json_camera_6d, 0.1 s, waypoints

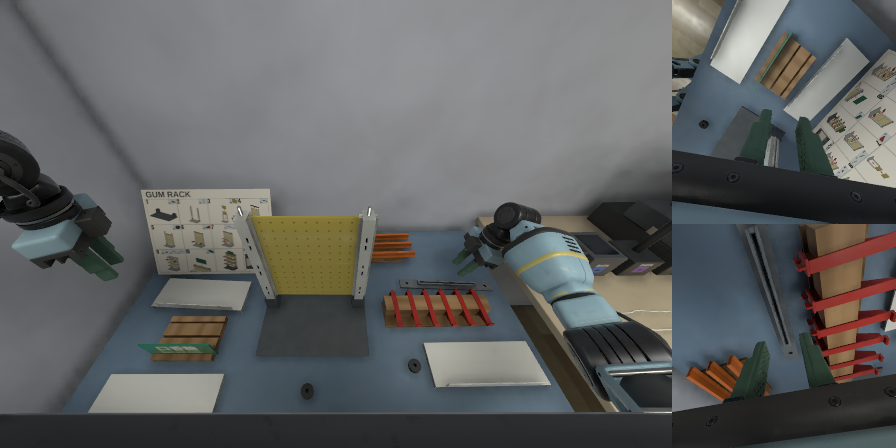R 381 131 688, -31 70 65, -5 67 -74, 34. L -411 76 408, 1 73 68, -39 -63 68, 28. Base. Head 0 43. Camera 687, 0 -73 -69
{"right": {"position": [0.381, 0.131, 0.688], "rotation": [0.949, 0.261, 0.176, -0.046, 0.669, -0.742], "gripper": 0.034}, "left": {"position": [-0.411, 0.076, 0.408], "rotation": [-0.922, 0.271, -0.276, -0.386, -0.628, 0.675], "gripper": 0.028}, "base": [0.000, 0.000, 0.000], "head": [-0.001, 0.758]}

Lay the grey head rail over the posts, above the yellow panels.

{"right": {"position": [0.381, 0.152, 0.709], "rotation": [0.951, 0.249, 0.183, -0.041, 0.690, -0.722], "gripper": 0.034}, "left": {"position": [-0.411, 0.099, 0.429], "rotation": [-0.926, 0.270, -0.264, -0.378, -0.649, 0.660], "gripper": 0.028}, "base": [0.000, 0.001, 0.000], "head": [-0.006, 0.762]}
